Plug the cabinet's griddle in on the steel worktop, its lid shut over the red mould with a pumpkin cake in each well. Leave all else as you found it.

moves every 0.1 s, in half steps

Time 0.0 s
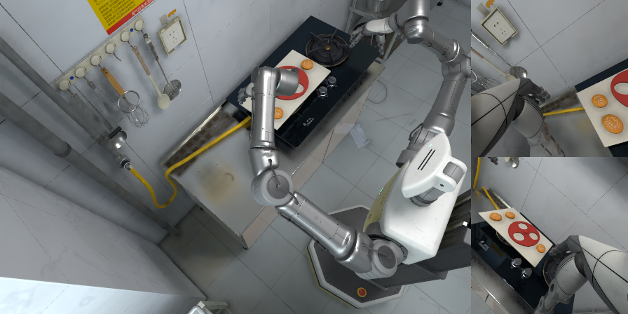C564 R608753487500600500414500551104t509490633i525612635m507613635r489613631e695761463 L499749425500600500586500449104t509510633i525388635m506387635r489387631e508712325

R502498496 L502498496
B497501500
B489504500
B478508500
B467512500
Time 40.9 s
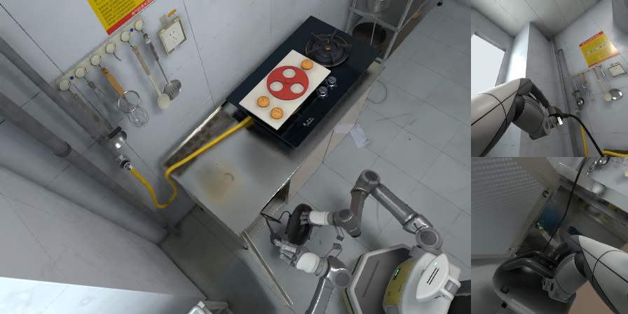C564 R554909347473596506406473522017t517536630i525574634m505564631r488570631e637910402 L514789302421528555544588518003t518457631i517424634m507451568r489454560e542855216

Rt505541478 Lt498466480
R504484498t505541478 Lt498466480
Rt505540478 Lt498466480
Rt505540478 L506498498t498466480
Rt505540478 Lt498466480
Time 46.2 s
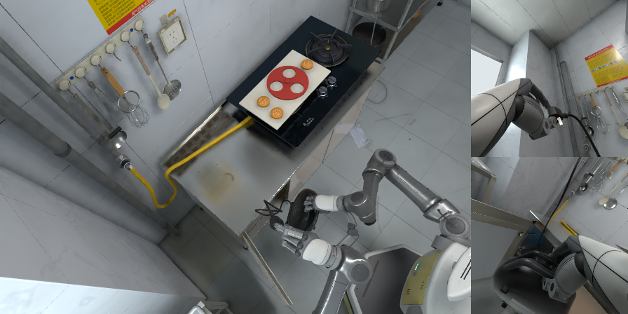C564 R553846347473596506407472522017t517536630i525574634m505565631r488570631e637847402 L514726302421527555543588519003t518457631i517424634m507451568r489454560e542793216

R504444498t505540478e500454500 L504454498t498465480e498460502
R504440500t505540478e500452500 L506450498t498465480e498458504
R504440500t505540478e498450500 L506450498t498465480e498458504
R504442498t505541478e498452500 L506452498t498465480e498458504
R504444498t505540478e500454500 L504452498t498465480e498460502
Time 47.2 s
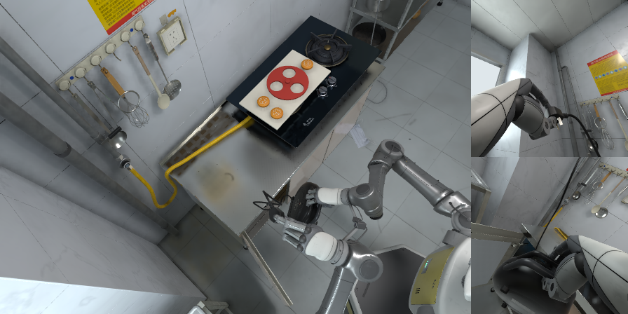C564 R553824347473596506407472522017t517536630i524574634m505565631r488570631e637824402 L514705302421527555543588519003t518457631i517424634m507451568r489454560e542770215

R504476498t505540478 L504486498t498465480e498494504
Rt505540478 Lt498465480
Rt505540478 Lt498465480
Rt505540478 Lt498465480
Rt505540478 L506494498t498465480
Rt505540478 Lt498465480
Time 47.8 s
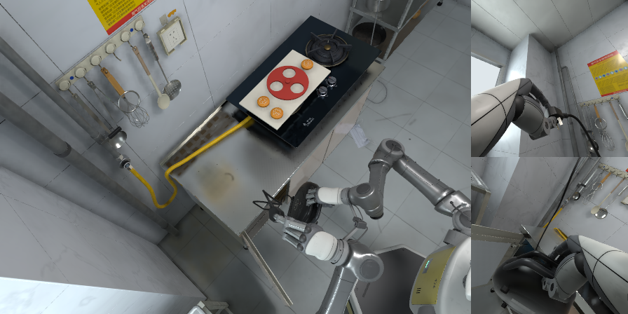C564 R553823347473596506407472522017t517536630i524574634m505565631r488570631e637823402 L514703302421527555543588519003t518457631i517424634m507451568r489454560e542769215

Rt505540478 L506494498t498465480
R506480498t505540478 L506490498t498465480
R506472498t505540478e498484500 L504482498t498465480e500490504
R504464500t505540478e500476500 L506474498t498465480e498480502
R504458500t505540478e500468500 L506468498t498465480e498474502
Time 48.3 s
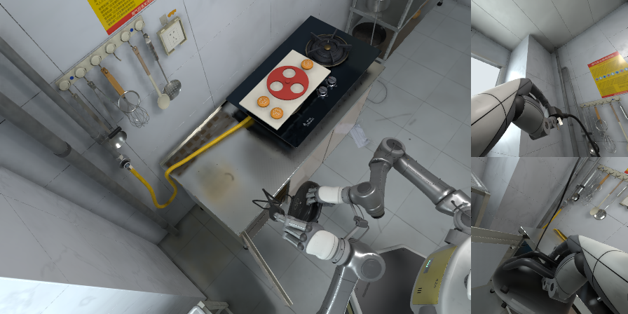C564 R553820347473596506407472522017t517536630i524574634m505565631r488570631e637820402 L514700302421527555543588519003t518457631i517424634m507451568r489454560e542766215

R504452498t505540478e500464500 L506464498t498465480e498470502
R504446498t505540478e498458500 L504456498t498465480e498464504
R504438498t505540478e498452500 L504448498t498465480e498460506
R506434498t505540478e498448500 L506444498t498465480e501456508
R506440500t505540478e498452500 L506450498t498465480e498460506
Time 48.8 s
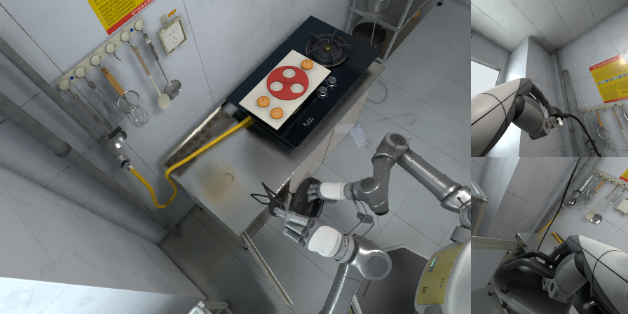C564 R553807347473596506407472522017t517536630i524574634m505565631r488570631e637809402 L514687302421527555543588519003t518457631i517424634m507451568r489454560e542755216

R506444500t505540478e500454500 L506452498t498465480e498462504
R504446500t505540478e500456500 L504456498t498465480e498462504
R504444498t505540478e498456500 L506456498t498465480e498462502
R504444498t505540478e498456500 L506454496t498465480e498462502
R506444498t505540478e498454500 L506452498t498465480e498462504
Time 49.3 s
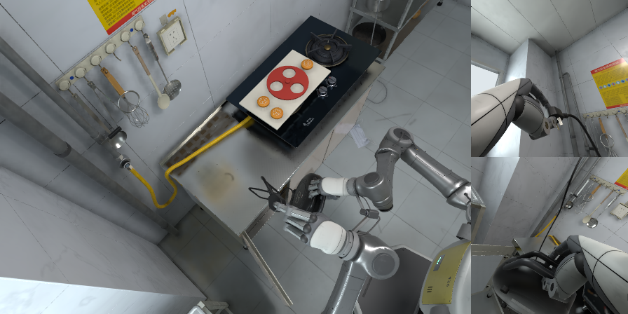C564 R553796347473596506407472522017t517536630i524574634m505565631r488570631e637798402 L514676302421527555543588519003t518457631i517424634m507451568r489454560e542744216

R506446498t505540478e500456500 L506456498t498465480e498464504
R506448498t505540478e500458500 L506458498t498465480e498464504
R504446500t505540478e500458500 L504456498t498465480e498464504
R504446500t505540478e500458500 L504454498t498465480e498462504
R504446498t505540478e500456500 L506456498t498465480e498462502
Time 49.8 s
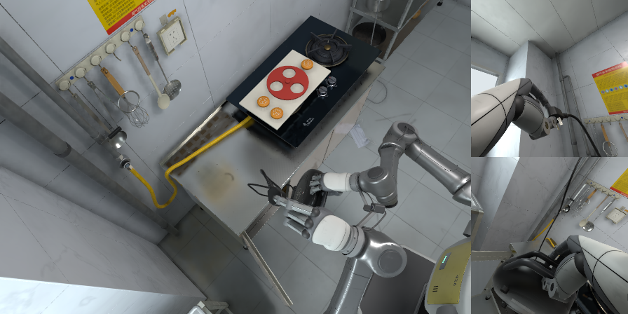C564 R553785347473596506407472522017t517536630i524574634m505565631r488570631e637787402 L514665303421527555543588519003t518457631i517424634m507451568r489454560e542733216

R506444498t505540478e498454500 L506454498t498465480e498462504
R506444498t505540478e498456500 L506456496t498465480e498464504
R506446498t505540478e500458500 L506456498t498465480e498464504
R504448498t505540478e500458500 L506458498t498465480e498464504
R504448498t505540478e500458500 L506458498t498465480e498466504
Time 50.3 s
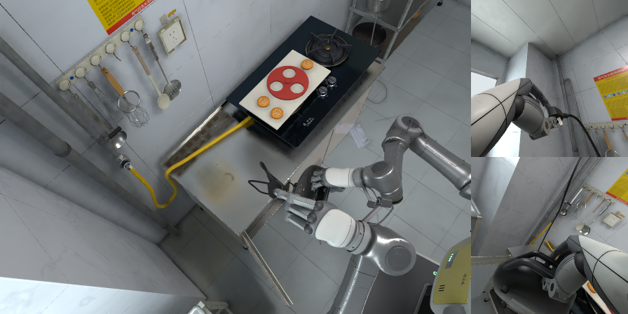C564 R553774347473596506407472522017t517536630i524574634m505565631r488570631e637775402 L514654303421527555543588519003t518457631i517424634m507451568r489454560e542721216

R506448498t505540478e500460500 L506458498t498465480e498466504
R506448498t505540478e500460500 L506458498t498465480e498466504
R506450498t505540478e500460500 L506458498t498465480e498466504
R504450500t505540478e500460500 L506460496t498465480e498466504
R504446500t505540478e500458500 L506458496t498465480e498466504
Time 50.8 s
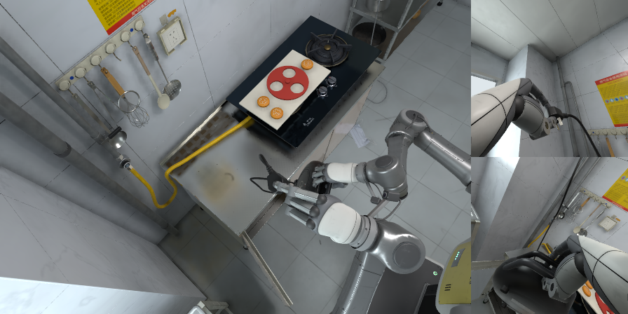C564 R553763347473596506406472522017t517536630i524574634m505565631r488570631e637765402 L514644302421527555543588519003t518457631i517424634m507451568r489454560e542711216

R506448498t505540478e500460500 L506458498t498465480e498466504
R506448498t505540478e500458500 L506456498t498465480e498464504
R506448498t505540478e500458500 L506456498t498465480e498464504
R506448498t505540478e500458500 L506458498t498465480e496466504
R506444498t505540478e498456500 L506456498t498465480e498464504
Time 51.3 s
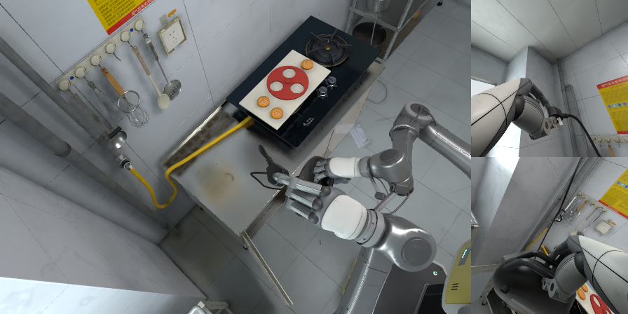C564 R553753347473596506406472522017t517536630i524574634m505565631r488570631e637754402 L514633303421527555543588519003t518457631i517424634m507451568r489454560e542700216

R504448498t505540478e498458500 L506458498t498465480e498466504
R506450498t505540478e500462500 L506460496t498465480e498468504
R506450498t505540478e500462500 L506460498t498465480e496466504
R506446498t505540478e500458500 L506456498t498465480e496464504
R506450498t505540478e500458500 L506458498t498465480e496464502
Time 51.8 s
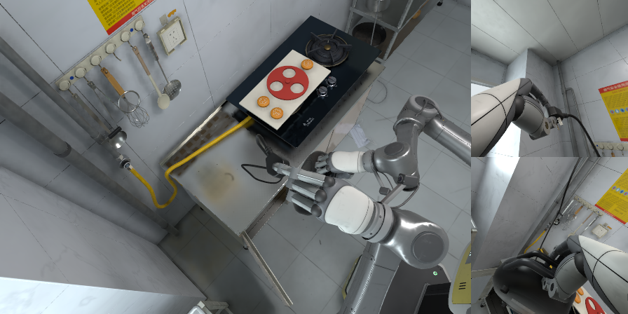C564 R553742347473596506407472522017t517536630i524574634m505565631r488570631e637744402 L514622303421527555543588519003t518457631i517424634m507451568r489454560e542690216

R506456498t505540478e502462502 L508464495t498465480e496466500
R506462498t505540478e502470500 L506472496t498465480e496476500
R506468498t505540478e502482500 L506480498t498465480e498486502
R504478498t505540478e500492502 L504488498t498465480
Rt505540478e500494502 Lt498465480
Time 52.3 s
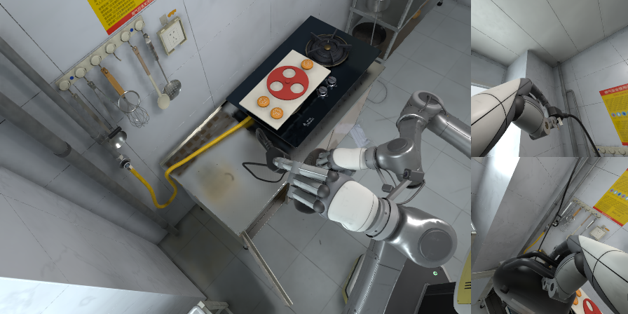C564 R553738347473596506407472522017t517536630i524574634m505565631r488570631e637738402 L514618302421527555543588519003t518457631i517424634m507451568r489454560e542683215

Rt505540478 L506494498t498465480
Rt505540478 Lt498465480
Rt505540478 Lt498465480
Rt505540478 Lt498465480
Rt505540478 Lt498465480
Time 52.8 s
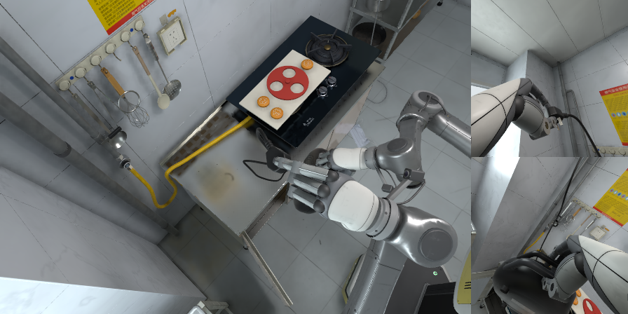C564 R553737347473596506407472522017t517536630i524574634m505565631r488570631e637737402 L514617302421527555543588519003t518457631i517424634m507451568r489454560e542683215

Rt505540478 Lt498465480 B503500501
Rt505540478 Lt498465480 B508499502
Rt505540478 Lt498465480 B514498504
Rt505540478 Lt498465480 B521496506
Rt505540478 Lt498465480 B527496508
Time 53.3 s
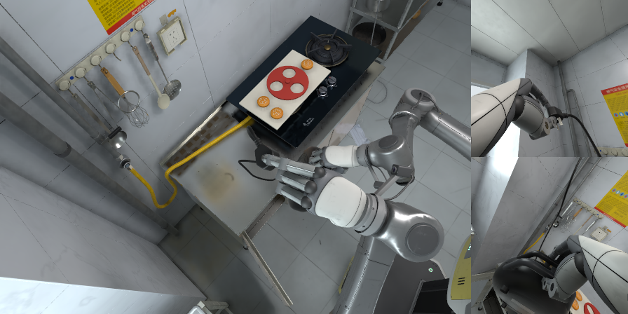C564 R546737349473596505406472521017t517536630i524574634m505565631r488570631e631738405 L508617304420527554543588519003t518457631i517424634m507451568r489454560e538683217

Rt505540478 Lt498465480 B532495509
Rt505540478 Lt498465480 B536495510
Rt505540478 Lt498465480 B541494511
Rt505540478 Lt498465480 B545493513
Rt505540478 Lt498465480 B548493514
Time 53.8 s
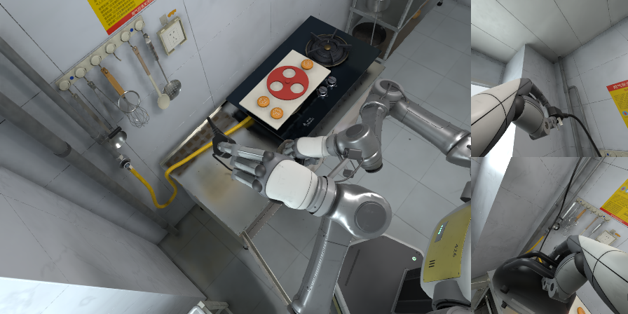C564 R526737357472596504405472517017t517536630i524574634m505565631r488570631e609737416 L489617311418527550542588521003t518457631i517424634m507451568r489454560e523683225

Rt505540478 Lt498465480 B550493514
Rt505540478 Lt498465480 B552493514
Rt505540478 Lt498465480 B552492515
Rt505540478 Lt498465480 B552492515
Rt505540478 Lt498465480 B552492515
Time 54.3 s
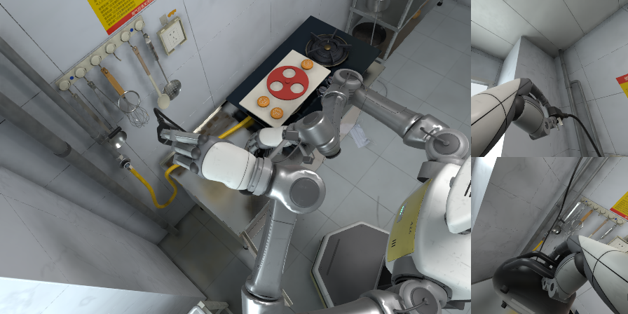C564 R498737366472596503405472511017t517536630i524574634m505565631r488570631e578737430 L464617318415527546541588523003t518457631i517424634m507451568r489454560e503683233

Rt505540478 Lt498465480 B550493514
Rt505540478 Lt498465480 B548493513
Rt505540478 Lt498465480 B544494512
Rt505540478 Lt498465480 B541494512
Rt505540478 Lt498465480 B536494511
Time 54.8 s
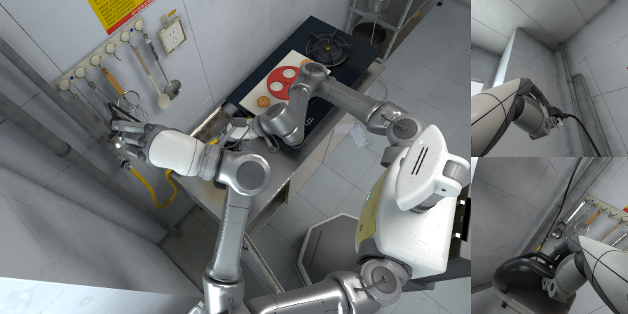C564 R473738373472596501404472507017t517536630i524574634m505565631r488570631e550737440 L441618323413527541540588525003t518457631i517424634m507451568r489454560e485683241

Rt505540478 Lt498465480 B532495509
Rt505540478 Lt498465480 B527496507
Rt505540478 Lt498465480 B521497506
Rt505540478 Lt498465480 B514498504
Rt505540478 Lt498465480 B508499502
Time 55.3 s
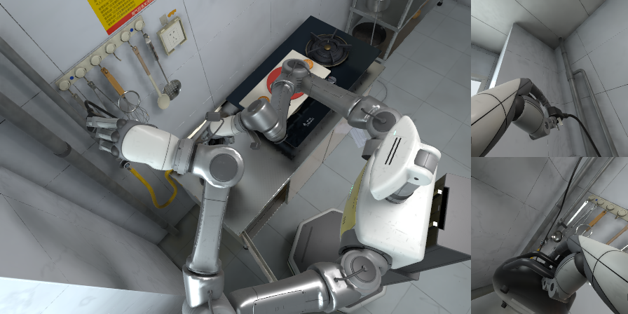C564 R461738376472596501404472505017t517536630i524574634m505565631r488570631e535737445 L431618325412527540539588526003t518457631i517424634m507451568r489454560e475683244

Rt505540478 Lt498465480
Rt505540478 Lt498465480
Rt505540478 Lt498465480
Rt505540478 Lt498465480
Rt505540478 Lt498465480
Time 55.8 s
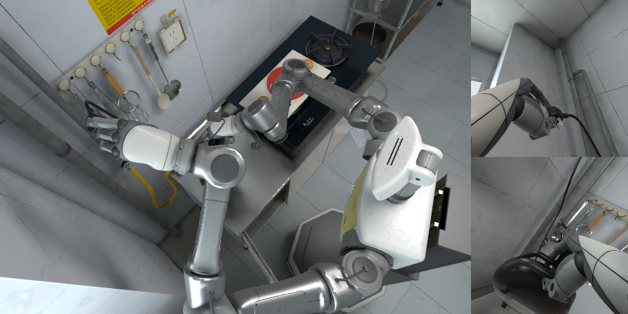C564 R462737375472596501404472504017t517536630i524574634m505565631r488570631e534737445 L432617325412527539539588526003t518457631i517424634m507451568r489454560e475683244

Rt505540478 Lt498465480
Rt505540478 Lt498465480
Rt505540478 Lt498465480
Rt505540478 Lt498465480
Rt505540478 Lt498465480
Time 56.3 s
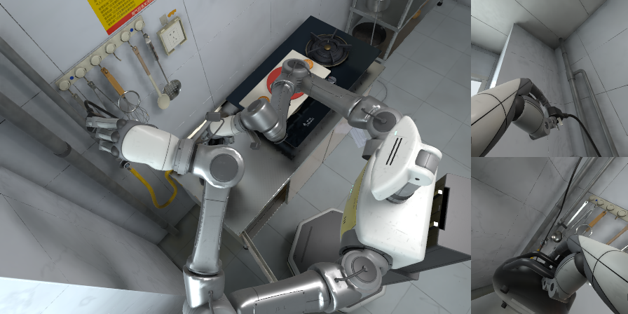C564 R462737376472596501404472504017t517536630i524574634m505565631r488570631e534737445 L431617325412527539539588526003t518457631i517424634m507451568r489454560e475683244

R504492500500500500500t505540478 Lt498465480
Rt505540478 Lt498465480
R504490500t505540478 L506500500t498465480
R488504523502508506500t505540478 L510518497497502510500t498465480
R466528553502516504500t505540478 L514540497491504521500t498465480
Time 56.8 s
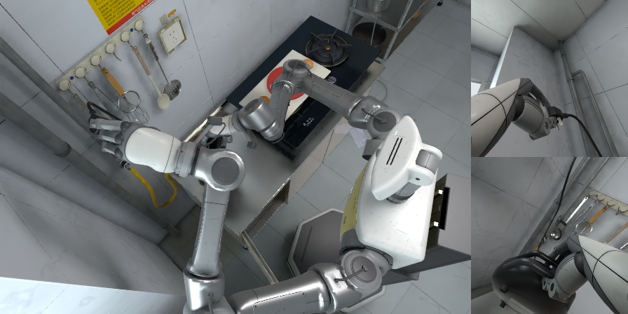C564 R459741379473596500404473508017t517536630i524574634m505565631r488570631e535739446 L432620325411524540535591524003t518457631i517424634m507451568r489454560e474685243

R451546570502520504500t505540478m501495498 L514554497490504525500t498465480
R449548574504522504500t505540478 L512558497490506525500t498465480e497556454
R451546574504524504500t505540478 L512558497488506525500t498465480e503552452
R453544570502522506500t505540478 L516556495488506525500t498465480e503554456
R466546557505518508500t505540478 L518556495490506527500t498465480e503556460
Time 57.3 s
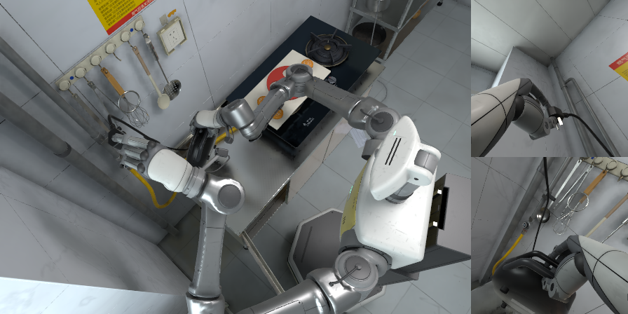C564 R444757399474596506407474527017t517536630i524574634m506565631r488570631e539747448 L434636325410508542514598512003t518457631i517424634m507451568r489454560e474698230

R483550541505514510500t505540478 L516556495490506527500t498465480
R505552520505510512500t505540478 L514558495488506525500t498465480
R522546500507504514500t505540479r501495498 L514558497488506525500t498465480
R547540485511502519500t505540479e538550505 L514556497490506527500t498465480e512552467
R569542479516502529500t505540479e553560508 L512556497490506527500t498465480
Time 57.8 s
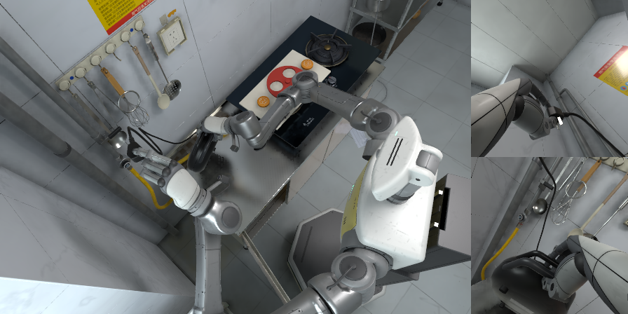C564 R448771400464593510413462531017t517536630i524574634m506565631r489571631e547759448 L437651324412491547490600502003t518457631i517424634m507451568r489454560e477712220

R580548476516502533500t505540479r500494498e565572505 L508558499488506525500t498465480
R582550474517500535500t505540479e568574499 L506560502488506525500t498465480
R580552474516502533500t505540479e568572495 L506560502488506525500t498465480
R580554474516502533500t505540479r500495498e569570489 L506560500488506525500t498465480
R582562472516502533500t505540479e575570487 L508558497488506525500t498465480
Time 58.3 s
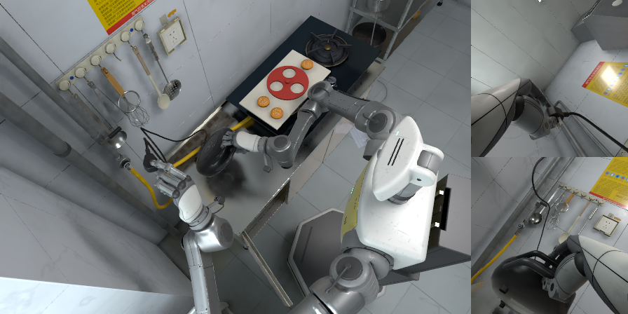C564 R469783393437575520429434525017t517536630i524574634m506565631r488570631e565778449 L439667323418477553468594491003t518457631i517424634m507451568r489454560e482723211

R584572472516502533500t505540479e579566482 L510556497488506527500t498465480
R582578472514502531500t505540479e577560478 L510556499488506527500t498465480
R582580472514502529500t505540479e571552477 L510554499488506525500t498465480
R578586472512502527500t505541479e560546474 L508536499491504517500t498465480
R574590475512504525500t505541479e550542470 L506514500t498465480
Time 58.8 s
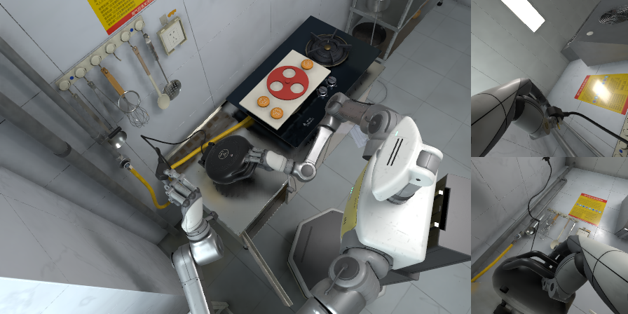C564 R489803386417548527455412516018t516535630i524574634m506565631r488570631e586793444 L441680323426467558449585484003t518457631i517424634m507451568r489454560e486727206

R567594479510504521500t505541478r501495499e538540465 Lt498465480
R559598480507502518500t505541478e529540462 Lt499465480
R545590485505502512500t505542477e521534462 L502496500t499465480
R533574492502504504500t506543476r500497499e513528465 Lt499465480
R524560494500506496500t506544476r500498499e510522471 Lt499465480
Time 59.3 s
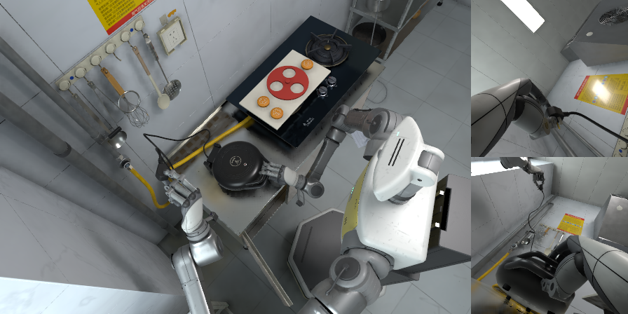C564 R500823382408524529477403508021t516533632i525575634m506566632r489570631e592802435 L441680323426467559450585484003t518457631i517424634m507451568r489454560e486727206

R518550497497506492500t506545475 Lt499465480
R510532501495506488500t506545475r500494498 Lt499465480
R504514504t507546474r500492498 Lt499465480
Rt507546474i497469490r500493498 Lt499465480
Rt507546474 Lt499465480
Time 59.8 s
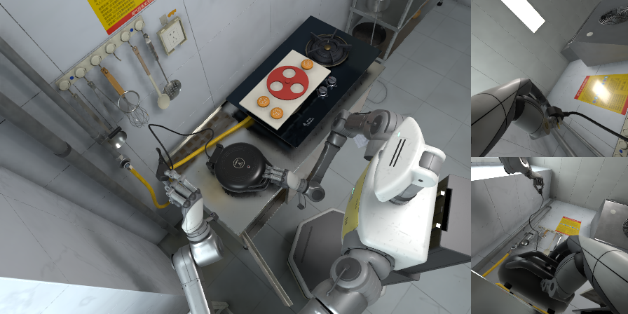C564 R503829381407519530481402506022t516532632i525575633m506566632r489570631e593805431 L441680323426467559450585484003t518457631i517424634m507451568r489454560e486727206

Rt507546474i497470490r500495499 Lt499465480
Rt507546474 Lt499465480
Rt507546473 L500498504t499465480
Rt507546474r500496499 L500498506t499465480
R493502509495504484500t507546474r500497499 L500498506t499465480
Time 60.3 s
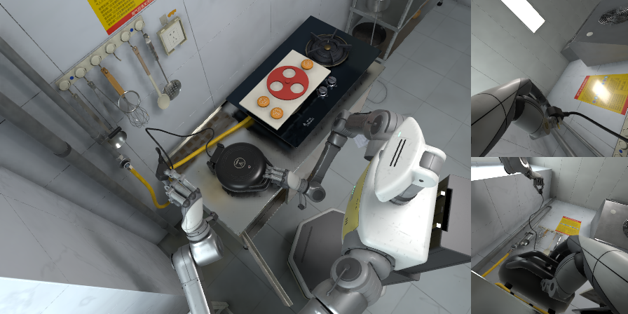C564 R504829381407520530481402506022t516532632i524575633m506566631r488570631e593805431 L441680323426467559450585484003t518457631i517424634m507451568r489454560e486727207

Rt507546474 Lt499465480
Rt507546473i498471491m500494498 Lt499465480
Rt508546473 Lt499465480
Rt508546473i497473492r500497499 Lt499465480
Rt508546473i496474493r500497499 Lt499465480
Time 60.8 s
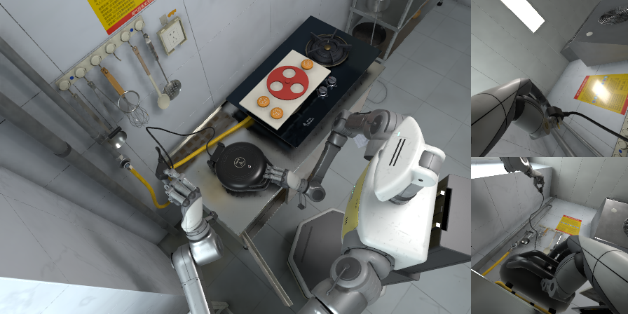C564 R503830381407521530480402507020t516533632i526573632m506565630r488569631e593805431 L440680324426467559450585484003t518457631i517424634m507451568r489454560e485727207

Rt508546473r500496499 Lt499465480
Rt508546473 L502498502t499465480
Rt508546473 Lt499465480
Rt508546473m500496499r500498500 Lt499465480
Rt508546473 Lt499465480
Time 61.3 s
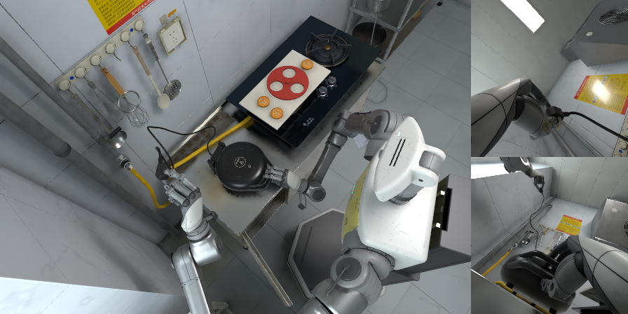C564 R503830381407522530479402507020t516533632i525573632m506565630r488569630e593805431 L440680323426467559450585484003t518457631i517424634m507451568r489454560e485727207

Rt508546473i497474494r500499500 Lt499465480
Rt508546472 Lt499465480
Rt508546472 Lt499465480
Rt508546472r500498500 Lt499465480
Rt508546472r500497500 Lt499465480
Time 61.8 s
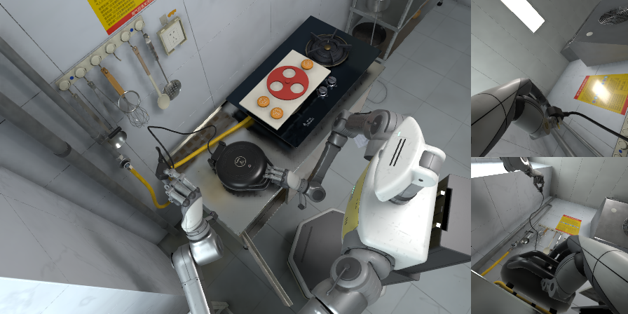C564 R504830381407521531480402507020t516533631i526573632m506565630r488569630e593805431 L440680324426467559450585484003t518457631i517424634m507451568r489454560e485727207

Rt509546472 Lt499465480
Rt509546472 Lt499465480
Rt509546472r500498500 Lt499465480
Rt509547472 Lt499465480
Rt509547472 Lt499465480
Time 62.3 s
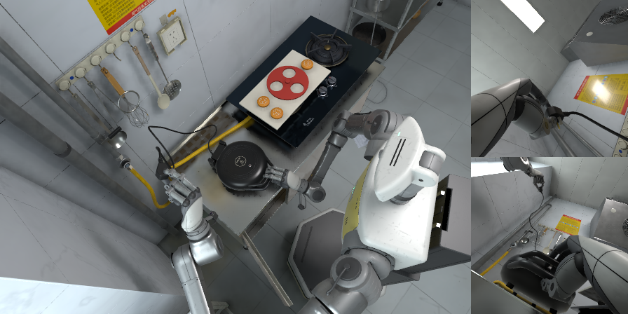C564 R504830381408521532480402507020t516533632i526573632m506565630r488569630e593805431 L440680324426467559450585484003t518457631i517424634m507451568r489454560e485727207

Rt509547471 Lt499465480
Lt499465480
Lt499465480
Rt509547471r500497500 Lt499465480
Lt499465480
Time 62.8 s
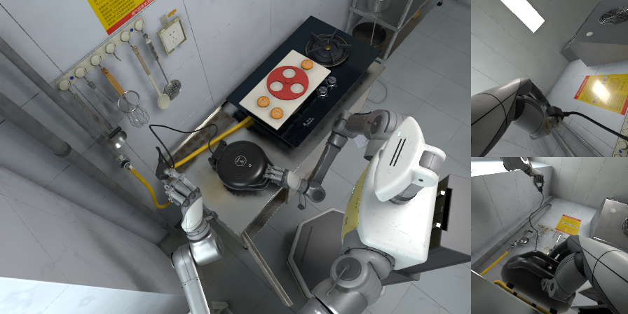C564 R504830381408521532480402507020t516533632i526573632m506565630r488569630e594805430 L441680324426467559450585484003t518457631i517424634m507451568r489454560e485727207

Lt499465480
Lt499465480
Lt499465480
Lt499465480
Lt499465480
Lt499465480
Lt499465480
Lt499465480
R490504503t507538482i497481497m500497500 Lt499465480
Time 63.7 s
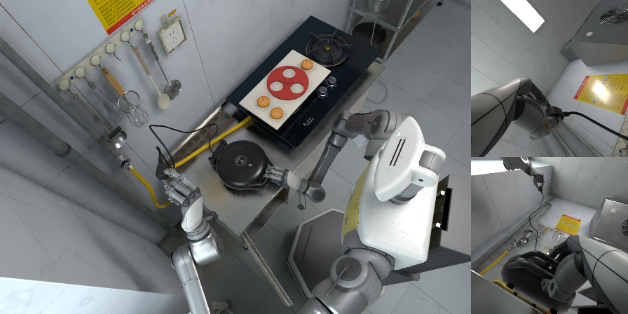C564 R504830381408521532480402507020t516533632i526573632m506565630r488569630e594805430 L440680324426467559450585484003t518457631i517424634m507451568r489454560e485727207

Rt502514496i499493500m500499500r500499500 Lt499465480
R492500505t500500499i500499500m500501500r500501500 Lt499465480
Rt500501499i500501500 Lt499465480
Rt501503499m500503501r500504501 Lt499465480
Rt501505499i501505502 Lt499465480
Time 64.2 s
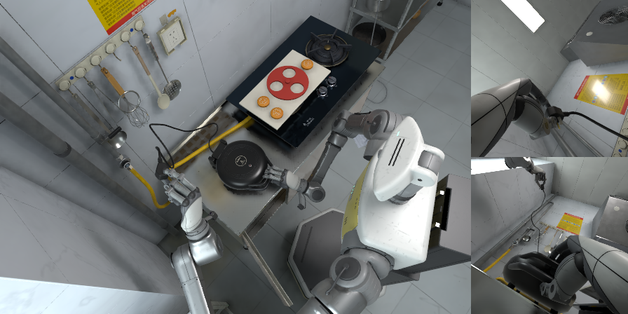C564 R503831382408525532477403508025t515525633i525570631m506564629r488566629e594805431 L440680324426467559450585484003t518457631i517424634m507451568r489454560e485727207

Rt501504499i501508502m500506502r500508502 Lt499465480
Rt500498500i501515504m500514504r500513502 Lt499465480
Rt499492500i500524504m501522505r501517503 Lt499465480
Rt498489501i499527503m501526505r501523501 Lt499465480
Rt498490501i499512501m501526505r501521500 Lt499465480
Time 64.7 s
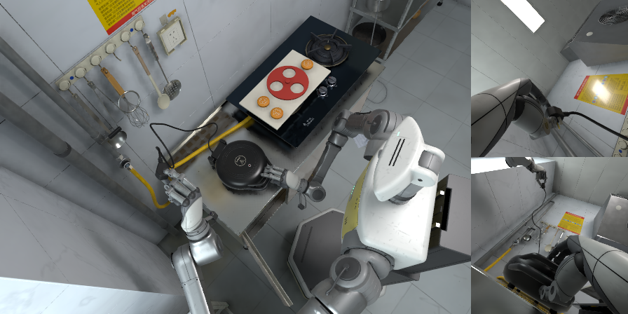C564 R503831381409526532475403508051t513518633i525593635m506578632r489585632e594805431 L440680324426467559450585484003t518457631i517424634m507451568r489454560e485727207

Rt499495501i500499500m501524504r500505500 Lt499465480
R502498500t500500501i500492500m500502501r500496500 Lt499465480
R520492495t500502500i500493500m500491499r500493500 Lt499465480
R535486489i500496500m499489499r500496500 Lt499465480
R541482487t500501500i500497500m500493500 Lt499465480
